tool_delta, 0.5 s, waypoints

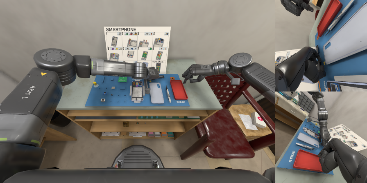R 271 404 377, -33 94 9, -91 -34 25, 0, tips 21 45 80, 17 48 124, 6 44 75, -10 40 66, -23 39 60. L 85 477 467, -12 87 48, -95 4 -31, 6, tips 18 -31 107, 18 -62 108, 6 -43 74, -10 -40 66, -22 -39 60. Base. Head 0 50. Camera 495, 0 79 61, 100 0 0

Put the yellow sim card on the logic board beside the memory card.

R500500500t500500500i500501501m500499500r500500500l500500500 L504500508500489494501t500500500i500500500m500500500l500500499 B500500500 E499499
